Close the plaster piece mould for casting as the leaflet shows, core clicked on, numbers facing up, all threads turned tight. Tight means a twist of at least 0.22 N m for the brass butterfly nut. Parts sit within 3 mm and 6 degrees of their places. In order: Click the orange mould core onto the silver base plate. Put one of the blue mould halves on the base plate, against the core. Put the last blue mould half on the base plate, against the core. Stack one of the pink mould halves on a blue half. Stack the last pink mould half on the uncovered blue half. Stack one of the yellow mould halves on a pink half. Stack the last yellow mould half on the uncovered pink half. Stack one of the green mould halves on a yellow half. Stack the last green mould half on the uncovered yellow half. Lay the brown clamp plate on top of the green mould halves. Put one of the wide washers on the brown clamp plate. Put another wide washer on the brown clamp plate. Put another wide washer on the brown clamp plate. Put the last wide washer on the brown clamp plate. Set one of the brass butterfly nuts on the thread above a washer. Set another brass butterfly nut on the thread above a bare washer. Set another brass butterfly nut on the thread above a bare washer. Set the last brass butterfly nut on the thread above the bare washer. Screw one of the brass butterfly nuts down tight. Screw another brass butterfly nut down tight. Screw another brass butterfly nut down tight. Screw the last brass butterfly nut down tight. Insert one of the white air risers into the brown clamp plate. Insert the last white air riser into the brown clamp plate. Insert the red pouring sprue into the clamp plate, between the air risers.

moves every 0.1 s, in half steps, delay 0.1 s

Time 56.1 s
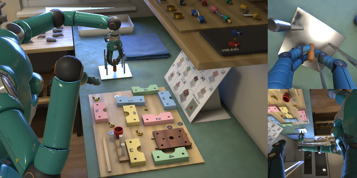C531 R452637484487564576401500483126t500425646i512574647m488574647e441664408 L476703656499600507579496561004t500510645i512489646m488490646e401640658

L498518501
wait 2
L501518502499500503500
hold
L499520503496500502500
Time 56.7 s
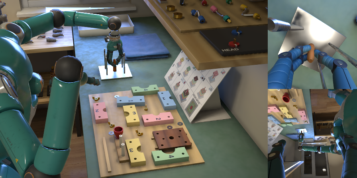C531 R452637484487564576401500483126t500425646i512574647m488574647e441664408 L476703656499600507579497561004t500510645i512489646m488490646e402640658

L500520504
L499520503496500502500t500472483i500524488m500523488
L499522503
L499526503e502502499
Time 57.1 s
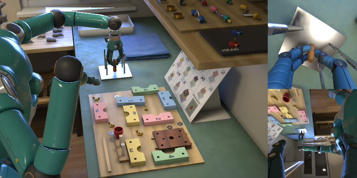C531 R452637484487564576401500483126t500425646i512574647m488574647e441664408 L476704657498600504579499561004t500510644i512489646m488490646e402641658

L498528501
L498530501
L498532501
L498534501
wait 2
L498526501
L498518501
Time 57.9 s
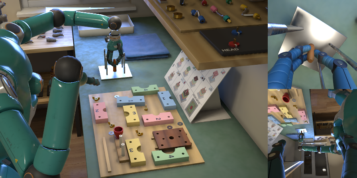C531 R452637484487564576401500483126t500425646i512574647m488574647e441664407 L476704657498600504579499561004t500510644i512489646m488490646e402640658

L498510501
L498502501t500479488i500519491m500518492
Lt500492497i500507498m500506498
L500502500t500501500i500499500m500499500
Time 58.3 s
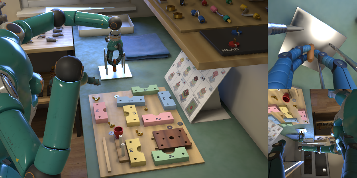C531 R452637484487564576401500483126t500425646i512574647m488574647e441664407 L476704657498600504579500561004t500510644i512489647m488490646e402640658

Lt500502500i500498500m500498500
Lt500502500i500498500m500498500
hold
Li500499500
Lm500498500
hold
Li500499500
hold
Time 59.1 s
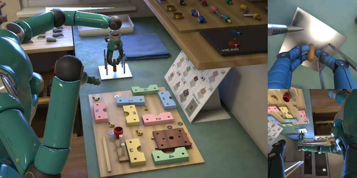C531 R452637484487564576401500483126t500425646i512574647m488574647e441664407 L476704657498600504579499561011t500513645i512485647m488486646e402640658

hold
Li500500499
L500492500i500500499
L500476500m500501500
L500452500t500500499
L500430500
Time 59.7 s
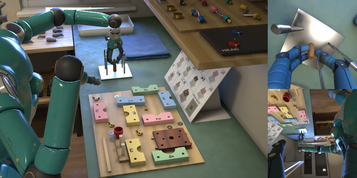C531 R452637484487564576401500483126t500425646i512574647m488574647e441664407 L476698657498600504579499561011t500513645i512485646m488486646e402637658

L500416500t500501500i500500501m500499500
L500414500t500502501
L500428500
L500448500
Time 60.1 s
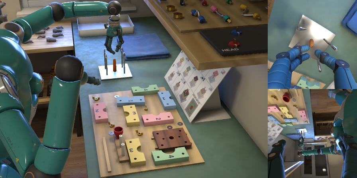C531 R452637484487564576401500483126t500425646i512574647m488574647e441664407 L476680657498600504579499561012t500515645i512485647m488486646e402630658

L500470500
hold
hold
hold
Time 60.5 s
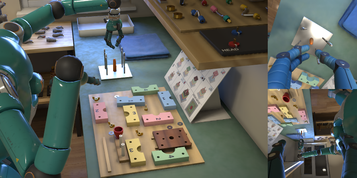C531 R452637484487564576401500483126t500425646i512574647m488574647e441664407 L476676657498600504579499561013t500515645i512485647m488485646e402629658

hold
Lt500502501i500499500m500499501
Lt500514504i500487503m500486504
Lt500543503i500459503m500460503
Lt500568491i500432493m500435494
Lt500566481i500431482m500436485
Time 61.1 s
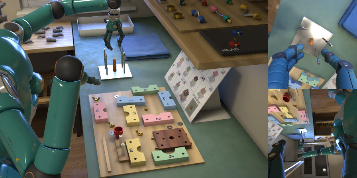C531 R452637484487564576401500483126t500425646i512574647m488574647e441664407 L476676657498600504579499561088t500554649i512448651m488450651e402629658

Lt500546478i500450478m500450479
Lt500524484i500474483m500471483
Lt500508493
Lt500506495
